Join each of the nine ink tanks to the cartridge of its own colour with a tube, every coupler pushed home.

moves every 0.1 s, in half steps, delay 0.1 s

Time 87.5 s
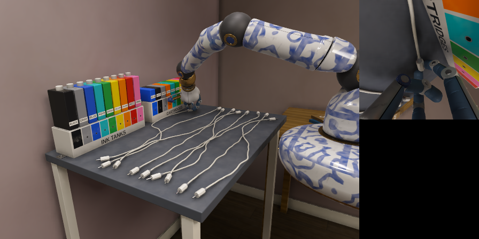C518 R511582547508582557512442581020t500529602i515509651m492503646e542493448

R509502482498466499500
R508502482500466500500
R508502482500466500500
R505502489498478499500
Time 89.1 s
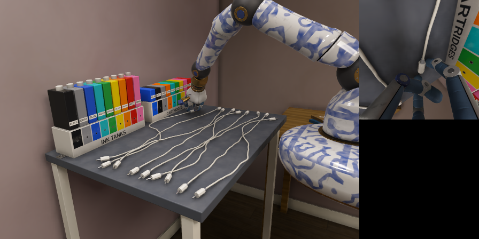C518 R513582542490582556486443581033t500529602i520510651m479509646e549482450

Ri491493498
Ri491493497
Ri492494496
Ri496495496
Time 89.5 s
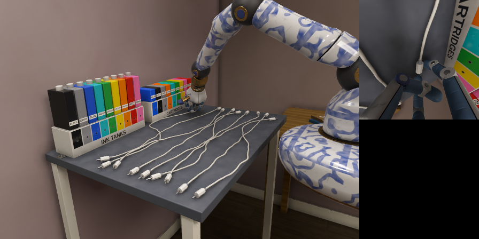C518 R513582542490582556486443581029t500529603i513507651m479510646e549482450

Ri502498498
R502500501i508500500m501499500
R499482502500504500500i513503502m502499500
R497462503500510500500i515506504m501499500
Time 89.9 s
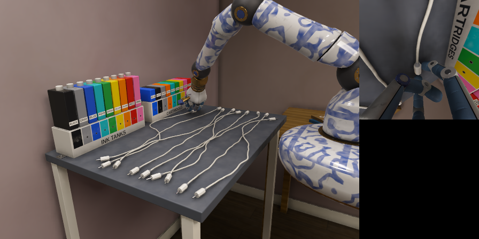C518 R513582543490582556486443581029t500529603i515506649m479509646e550482449

R495460502500522500500i505504502m500501500
R497470503501532498500i498502498
R494478504501536498500i496501497m500502500
R494480504500538500500
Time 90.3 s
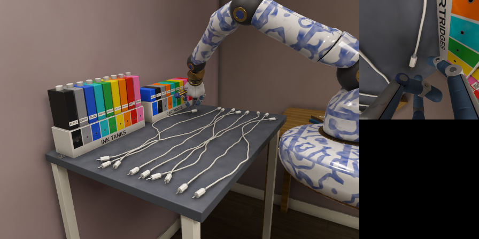C518 R512575543501582557500443582034t500529603i522510650m480510646e545485445

R493480506500538500500i499501498
R493482506501536498500
R495488502500524500500
hold
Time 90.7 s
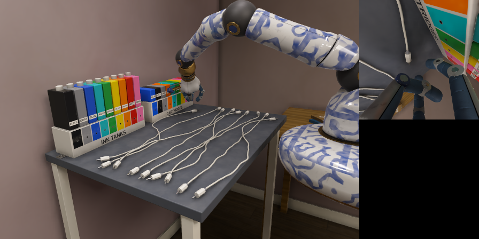C518 R511571544516582555522443579033t500529602i520511647m480511646e542492445

hold
hold
R503518497503504499500
R506534492503508499500
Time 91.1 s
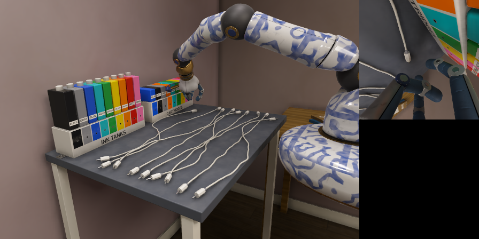C518 R511571544516582554523443579033t500529603i520511647m480511646e542492445

R506546492500510500500
R505548493500508500500
R503540497500504500500
R501528498
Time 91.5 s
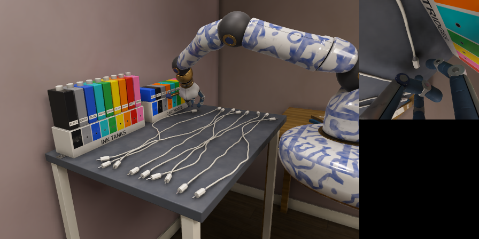C518 R513580542520582554528442577033t500529603i520511647m480511646e539499445

R500516500
hold
hold
hold
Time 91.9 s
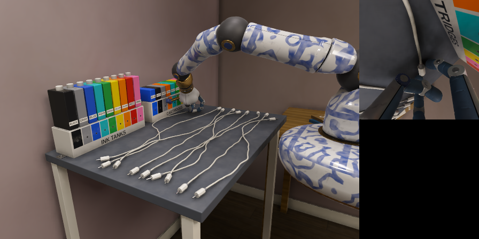C518 R513583542520582554528442577033t500529603i520511647m480511646e539500445

hold
Ri492496500m508496501
Ri492496501m509496500
Ri493496501m510495499
Ri493495500m511494497
Ri492493499m512493496
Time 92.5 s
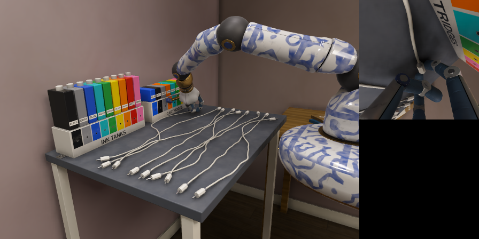C518 R512583542520582554528442577025t500529603i515510649m487507647e539500445

Ri491493498m513493494
Ri492493497m515493492
Rm517495490
Rm517497489
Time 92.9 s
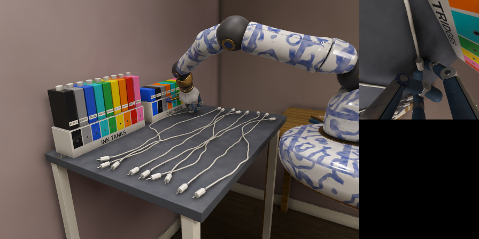C518 R512582542520582554528442576014t500529603i513509650m499499642e539499445

Rm506501496
Rm496505503
Rm486508510
Rm484507510
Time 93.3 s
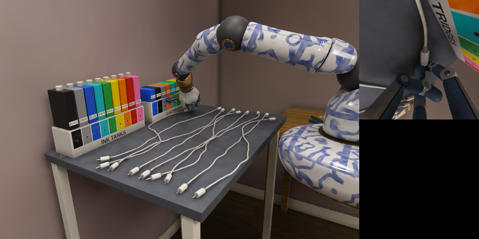C518 R512583542520581554528442576017t500529603i512509650m506498637e539499445

Rm484507509
R503502499m487505506
R503498499t500499498m500499500
Ri496494498m507497497
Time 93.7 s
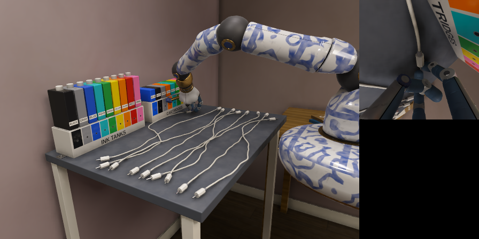C518 R512583542520582554528442576019t500529603i510508649m489505647e539499445

Rt500499498i496496499m509496496
Ri496496498
Ri495495498m508497495
Rt500500501i495495498
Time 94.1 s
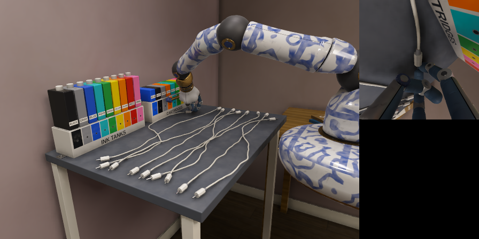C518 R513582542520582554528442577010t500528600i506503648m496502644e539499445

Ri501500500m496503502
Rt500501502i507504500m492505501
Rm492505501
Ri508504500m491505501
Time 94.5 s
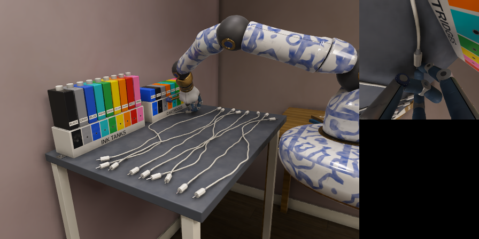C518 R513582542520582554528442577015t500528602i508505648m492505644e539499445

Rt500500498i507504499m490506502
Rt500499498i508505500
Rm495503501
Ri504502500
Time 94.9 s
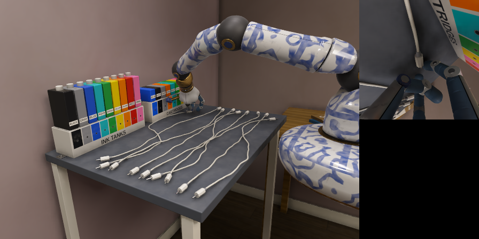C518 R513582542520582554528442577028t500528601i516509647m482510646e539499445

hold
hold
Rt500501501
Rt500501502
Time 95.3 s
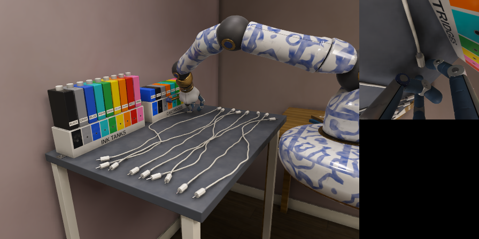C518 R513582542520582554528442577032t500528600i519511647m480511647e539499445

hold
hold
R500480500
R500460500
